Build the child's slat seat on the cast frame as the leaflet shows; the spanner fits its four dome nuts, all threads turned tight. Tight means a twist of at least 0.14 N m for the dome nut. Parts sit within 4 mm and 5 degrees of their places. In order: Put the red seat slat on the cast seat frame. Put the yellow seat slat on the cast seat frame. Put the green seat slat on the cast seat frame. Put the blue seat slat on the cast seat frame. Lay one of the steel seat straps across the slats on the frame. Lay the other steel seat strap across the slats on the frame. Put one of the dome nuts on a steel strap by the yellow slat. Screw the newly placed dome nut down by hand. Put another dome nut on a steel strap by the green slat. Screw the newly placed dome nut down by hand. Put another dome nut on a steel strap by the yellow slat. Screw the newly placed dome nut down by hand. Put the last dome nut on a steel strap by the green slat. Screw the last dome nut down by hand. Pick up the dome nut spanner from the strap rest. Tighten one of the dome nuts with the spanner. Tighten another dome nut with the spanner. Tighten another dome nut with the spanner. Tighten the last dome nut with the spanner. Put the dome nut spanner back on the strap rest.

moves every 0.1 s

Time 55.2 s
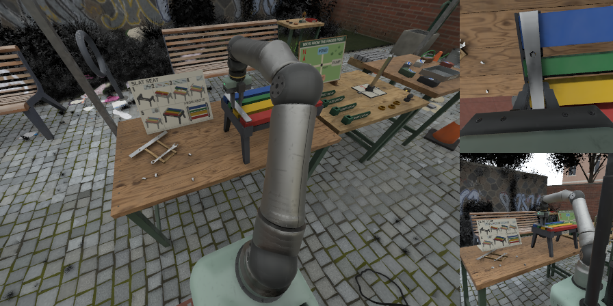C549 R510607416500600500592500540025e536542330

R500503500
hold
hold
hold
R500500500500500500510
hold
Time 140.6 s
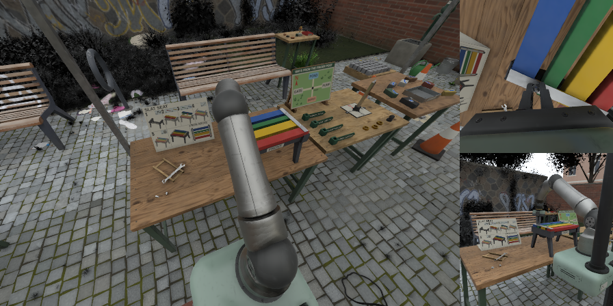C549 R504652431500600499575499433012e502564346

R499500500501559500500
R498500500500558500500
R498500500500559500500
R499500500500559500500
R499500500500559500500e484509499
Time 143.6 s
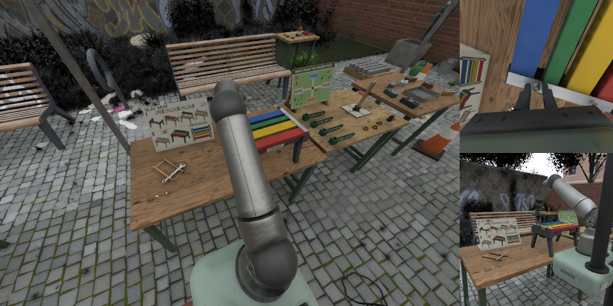C549 R504652431500600500580499440021e502564346

R500499500500441500500
R499499500500441501500
R500500500500441500500
R501501500500441500500
R500500499500442500500
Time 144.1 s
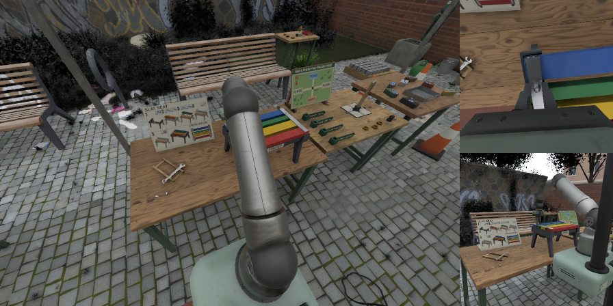C549 R504652431500600500588500547021e511562346

R500500500500442500500
R500500500499441500500e511500502
R500500500499441500500
R500500500500441500500
R500500500500442501500
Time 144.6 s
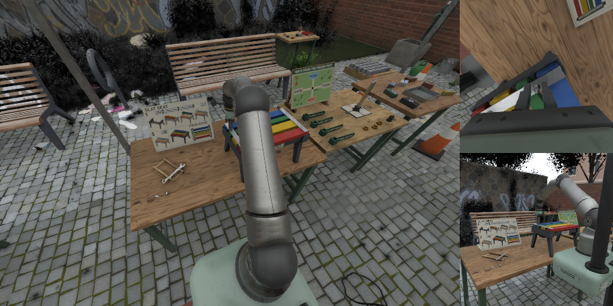C549 R504652431501600500496500600021e518562347

R500500500500442501500
R500500500500441500500
R500500500500441500500
R500500500500441500500
R500500500500441500500
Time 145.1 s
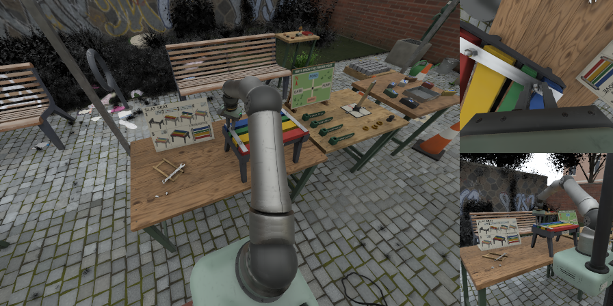C549 R504652431500600500408500540021e526563349

R499500500500451500500
R500501500500474500500
hold
R500500500500499500500
hold
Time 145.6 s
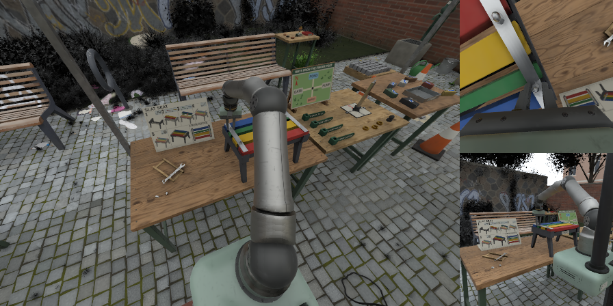C549 R504652431501600500400501495021e529564349

hold
R500500500500500501479
hold
hold
hold
R499500500500510500500
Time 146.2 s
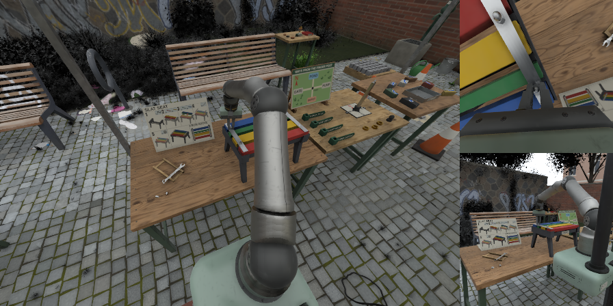C549 R504652431500600500400500495012e529564349

R499500500500533500500
R499500500500551500500
R499500500500557500500
R499500500500559500500
R499500500500559499500
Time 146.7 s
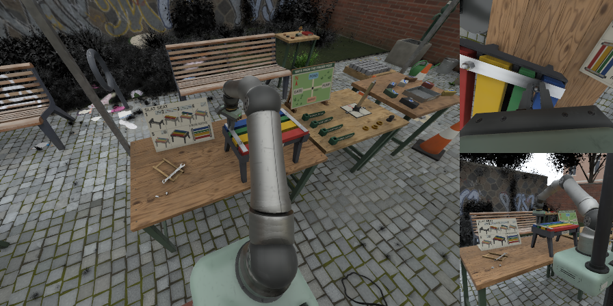C549 R504652431500600500433500574012e523562348

R499500500500559499500
R499500500500559500500
R499500500500559500500e482500497
R499500500500559500500
R498500500500559500500
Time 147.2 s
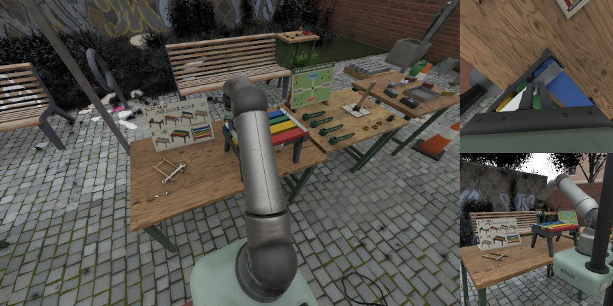C549 R504652431500600500538500592012e515562347

R499500500500558500500
R499500500500558500500
R499500500500559500500
R499500500500559500500
R499500500500559500500
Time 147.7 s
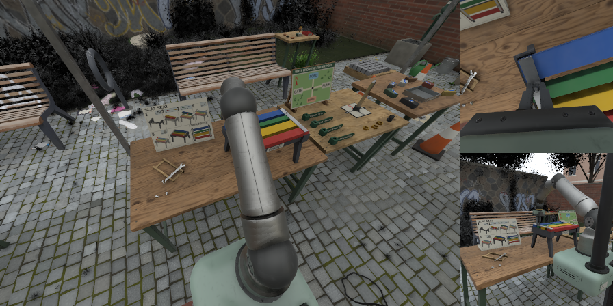C549 R504652431500600500600500506012e507563346

R499500500500559499500
R499500500500558499500
R499500500500558500500
R499500500500559500500
R499500500500559500500
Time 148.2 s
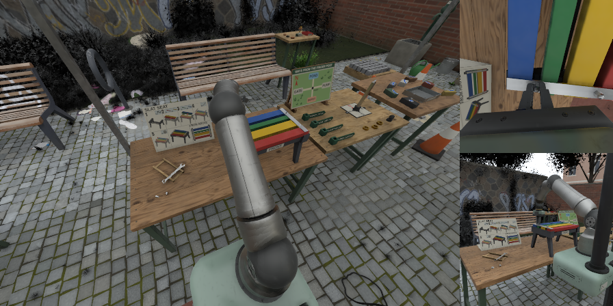C549 R504652431500600499549499413012e500565345

R499500500500559500500e483507498
R499500500500559499500
R499500500500559499500
R499500500500559500500
R499500500501559500500
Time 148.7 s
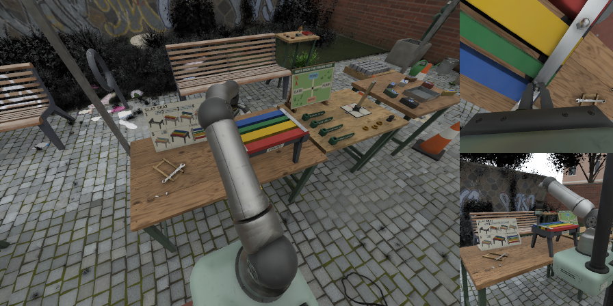C549 R504652431500600499442499419012e492569345

R499500500500558499500
R499500500500558500500
R499500500500550500500
R499500500500527500500
hold
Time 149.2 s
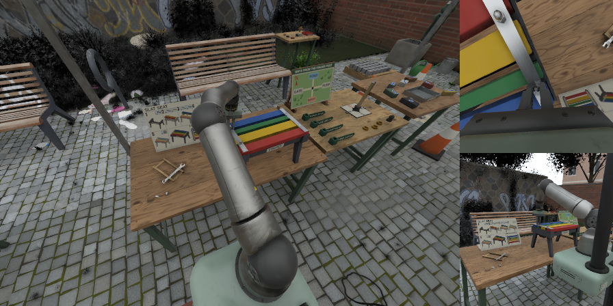C549 R504652431500600499400500495012e488573345

hold
R499500500500500500510
hold
hold
hold
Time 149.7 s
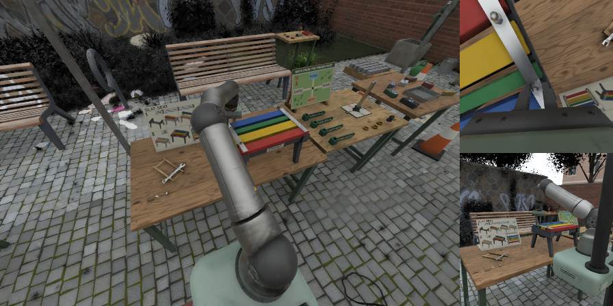C549 R504652431500600500400500496022e488573345

R500499500500499500500
R500492500500498500500
R501483499500496500500
R504480496500484500500
R507483492500469500500
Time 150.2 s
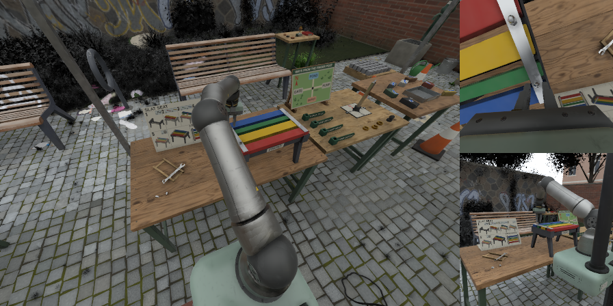C549 R505646430500600500403500478022e489569343

R509488490501459500500e506481490
R511492488501456500500e507481490
R510494488500455500500
R511495488500455500540
R511498488500455501540
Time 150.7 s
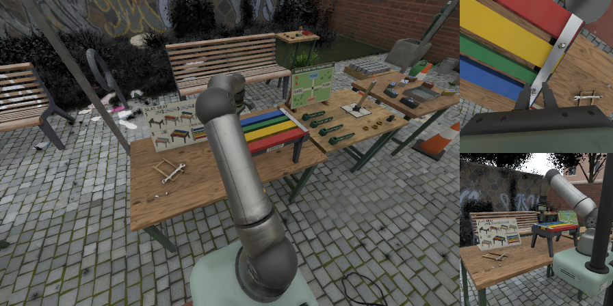C549 R511642423499600501452501412022e494558338

R511499488500455501540
R512501487500455500540
R511503486499455500540
R513509485499461501523
R514515485500469501500
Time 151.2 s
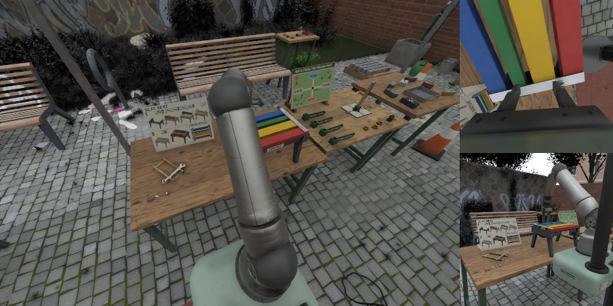C549 R517644417498600499524500403064e503550335

R510519488500482500500
R505520493
R502518498500499500500
R501515499
R500516500
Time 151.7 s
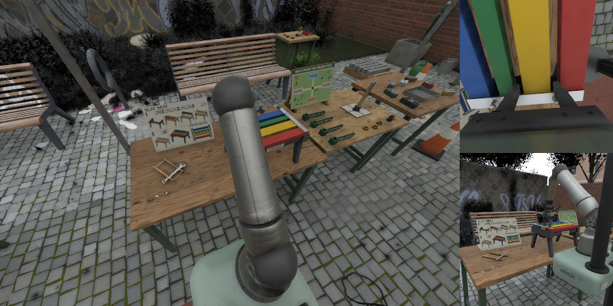C549 R520654413498600499539500408066e505551336

R500519500
R500516500
R500511500500500500460
R500510500500500500460
R500511500500500500460
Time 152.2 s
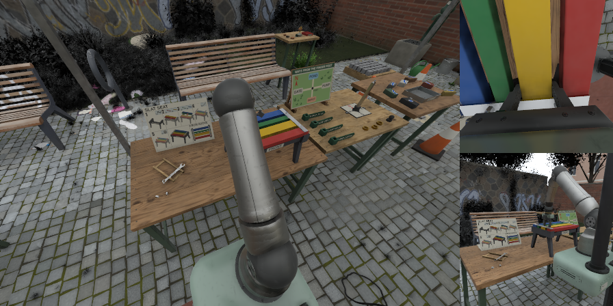C549 R520658414498600499539500408057e505553338

R500511500500500500490
R500511500500500500490
R500511500500500500490
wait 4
R500505500500500500510
R500500500500500500508
R502499500
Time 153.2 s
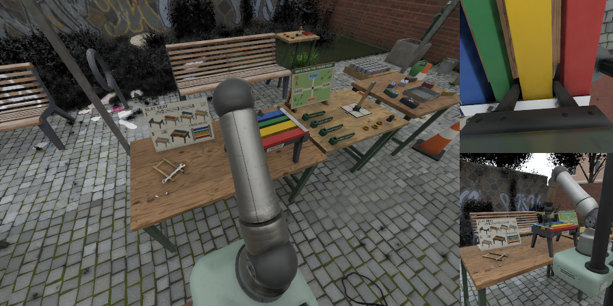C549 R520658413498600499539500408066e505553338

R503500502
R502502502
R500504500
R500506500
R500507500
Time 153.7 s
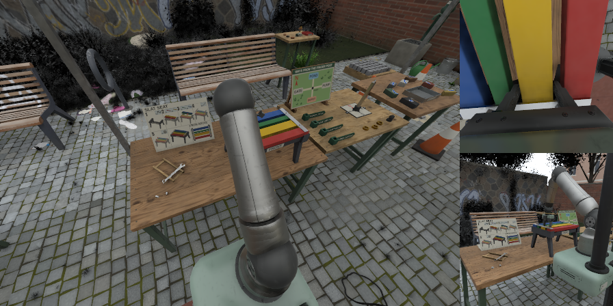C549 R520659414498600499539500408066e505554339

hold
hold
R500500500500500500460
R500500500500500500460
R500500500500500500460
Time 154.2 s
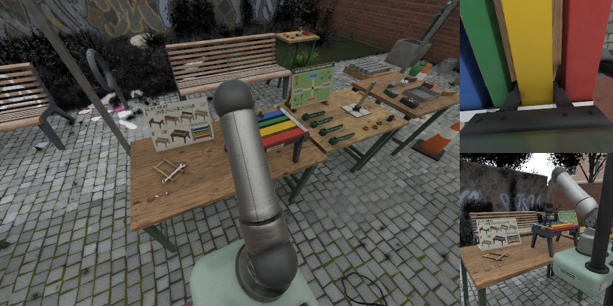C549 R520661414498600499539500408057e505554339

R500500500500500500490
R500500500500500500490
R500500500500500500490
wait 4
R496494499
R493488497
R490487496
R487487495500500500500
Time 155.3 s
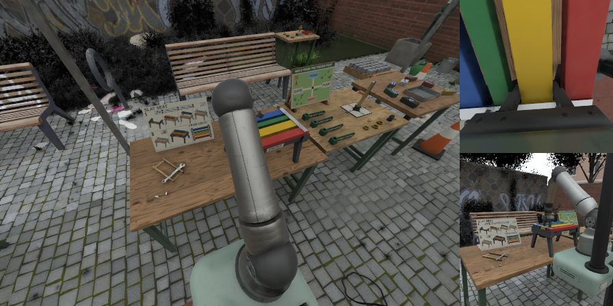C549 R519660412499600499539500408058e504553337

R483489493
R479490492
R473490489
R469490488
R465491487e486494488
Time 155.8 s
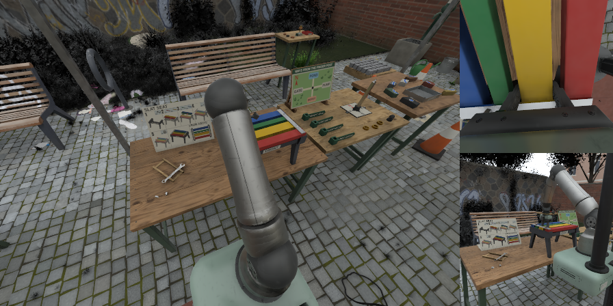C549 R513660410501600500538500408058e500552334

R462491486
R459491485
R458491484
R459491484
R460491485
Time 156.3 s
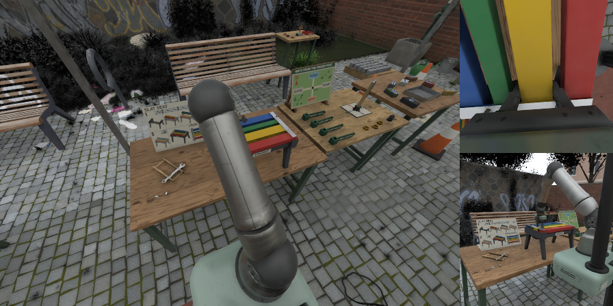C549 R499660404501600500537500407058e492550329

R460491485
R459491485
R459491484
R458491484
R459491484
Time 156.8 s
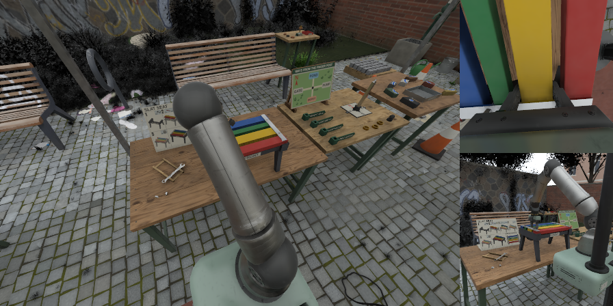C549 R485660398501600500536500407058e486549323

R459491484
R459491484
R460491485
R465491487
R472491490
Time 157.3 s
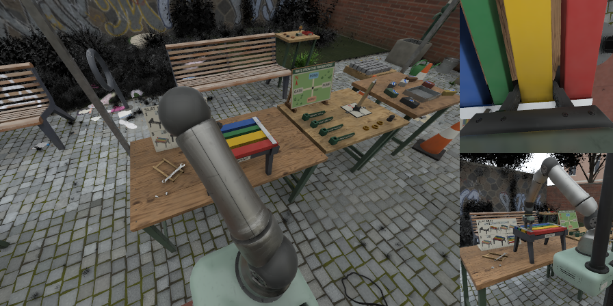C549 R470660392501600500536500407058e480549319

R481491493
hold
R488491496
hold
R489492496
R494497498499498503500
R500503500499500503510
R501504500499500503508
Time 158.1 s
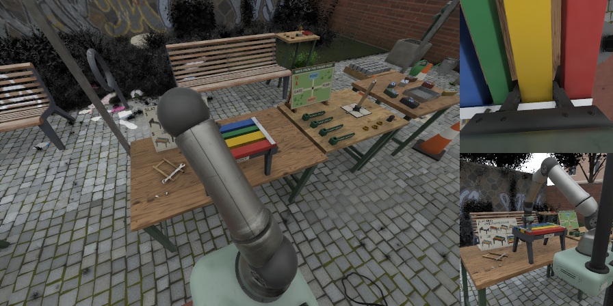C549 R469660392501600500536500407058e480549319

hold
hold
R500498500
R500489500
R500478500
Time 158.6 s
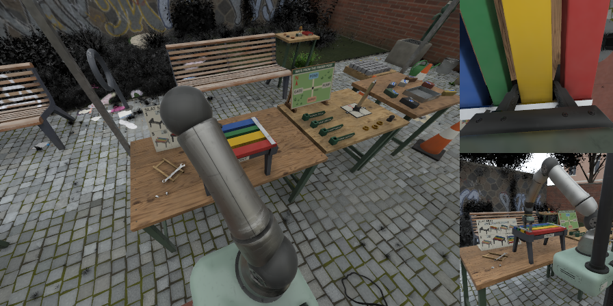C549 R469659392499600499536500407066e482548319

R500470500500498500500
R497466499501495498463
R488461493502491496500
R476462486502486494500
R465484480504482493500
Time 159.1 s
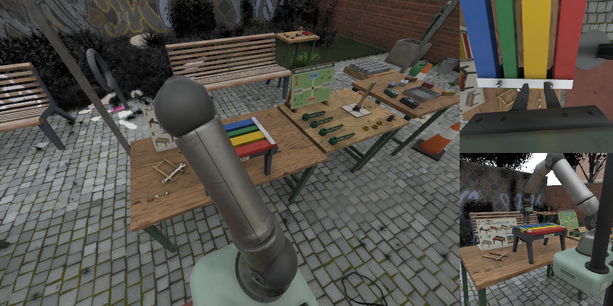C549 R464640389504600502549500413029e483541310

R458511476505480493500
R457529476505479492500
R461536479507478493500
R464540481508477494500
R465541482508477494500
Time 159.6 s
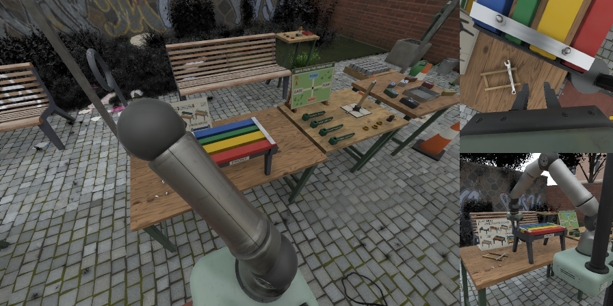C549 R444652378513598516577500436029e470546301

R466544483509477494500
R468545484509477496500
R470546485509477497500
R471548486510478497500
R472549487509479498500
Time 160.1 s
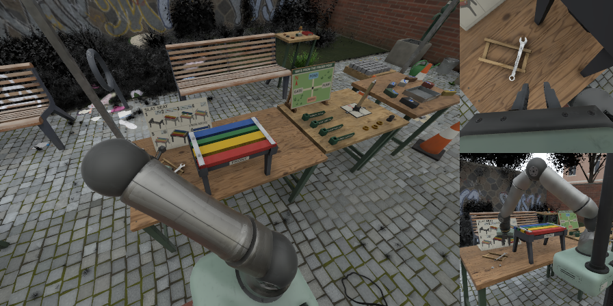C549 R426677369510592537597499475029e452561292

R474550488509480500500
R479549491508483500500
R483547492506485500500
R489537496504489501500
R495525498503494501500
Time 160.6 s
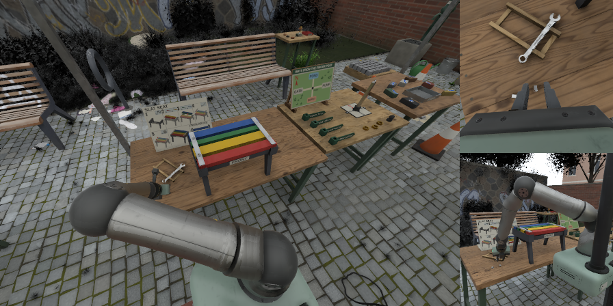C549 R414703364497586551600499508029e439582284

R498513499502497501500
R500504500
R501500500500500500500
hold
hold
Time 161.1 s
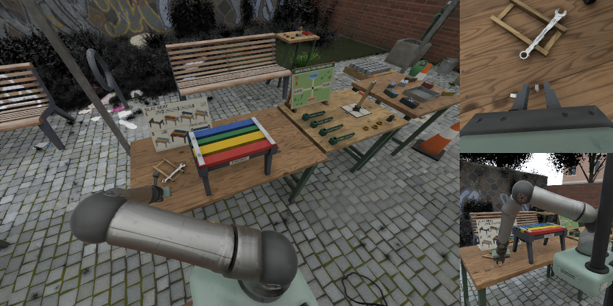C549 R413708363494585553599500512029e437586282

R500504500
R500509500
R501511500
R501510500
R500508500
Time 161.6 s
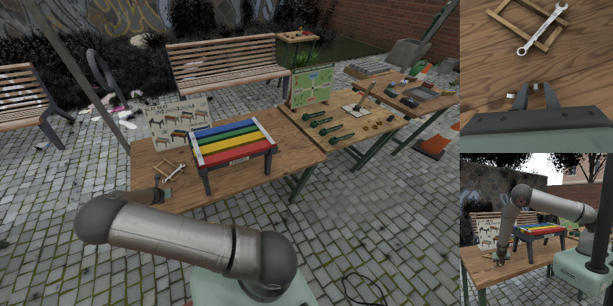C549 R414713363494585553599500512029e436589283

R500506500
R500503500
hold
hold
R500500500500500500471
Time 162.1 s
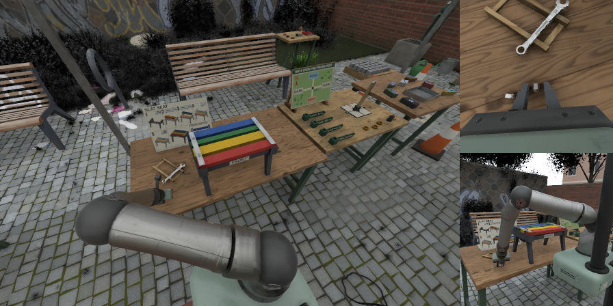C549 R414714363494585553599500512026e436591283

hold
hold
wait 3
R500484500
R501466501
R504451501
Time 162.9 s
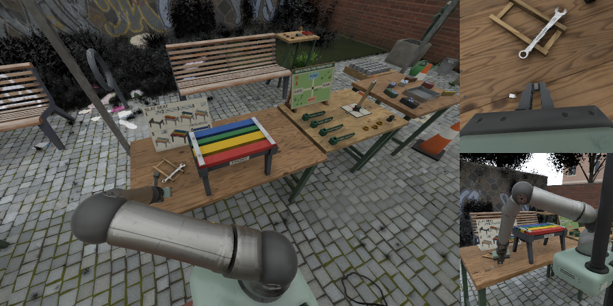C549 R414709364494585553599500512014e438584282

R508444503
R512440504
R517440506499500499500
R521443507496495499500
R526447508492490499500
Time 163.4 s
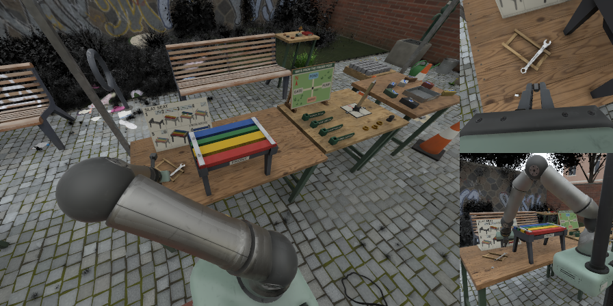C549 R422675366493586550599500515014e454556285

R531451509488485497500e569447542
R534455509486481495500e571457540
R538459509485479494500e566468533
R542463510484478493500e557479527
R544468511484476492500e546488522
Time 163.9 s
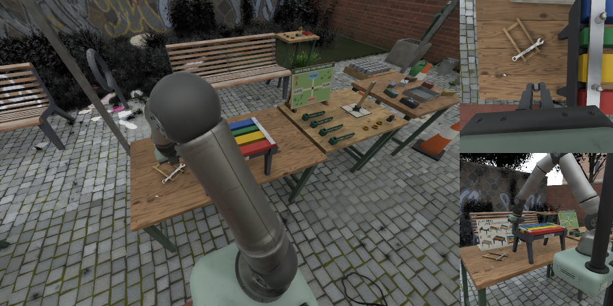C549 R439653370488595527590499544014e489534303

R547473512484475490500
R550476513485475487500
R552480514486475486500
R553484514487474484500
R555487516489474483500
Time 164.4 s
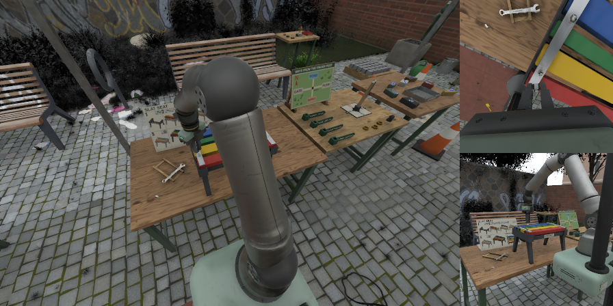C549 R469638377508600495555500584014e502534312

R556489517491474482500
R557491518493474481500
R556493520495475480500
R556496521497475480500
R556499522499475481500
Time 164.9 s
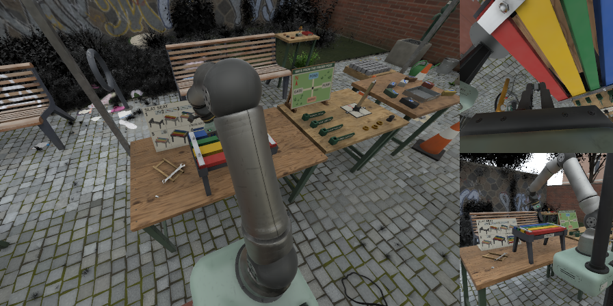C549 R500633387544589496509500600014e504536317

R555501522501475481500
R554504523503476481500
R553507524504477482500
R553511525505477484500
R551514525506478485500
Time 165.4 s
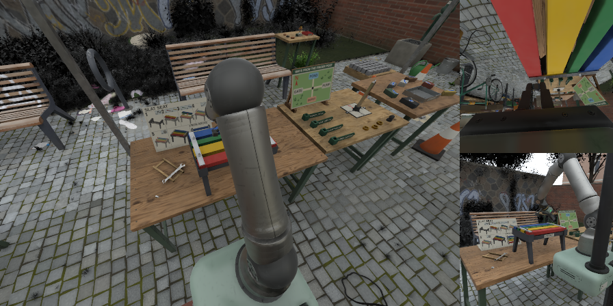C549 R530635400567569525465500594014e505536318

R547520525507481487500
R540524522506483490500
R527523516505487493500
R515520510504492496500
R506513505502496498500
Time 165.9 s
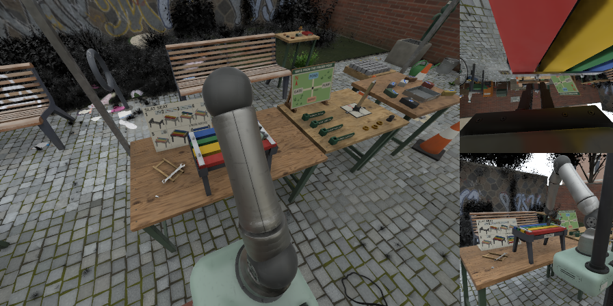C549 R549645410569554549442500582014e501543326

hold
hold
hold
R505501505
R511502510
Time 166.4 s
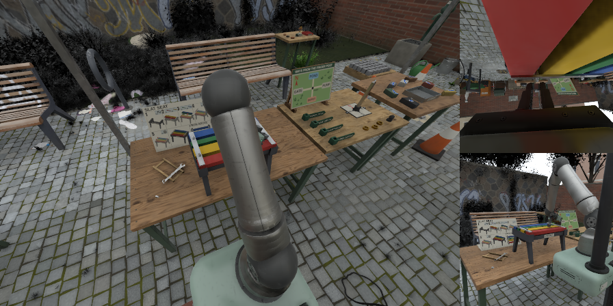C549 R550647411568553551440500580014e501544327

R512503511
R508503508
R504503504
R502504501
R500505500
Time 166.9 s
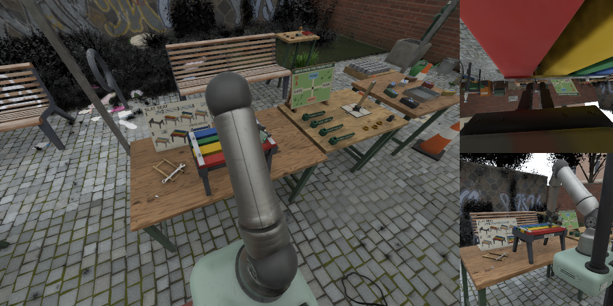C549 R554649415568553551440500580014e502547330

R500504500
R499503501
hold
hold
R499501501499499500510
hold
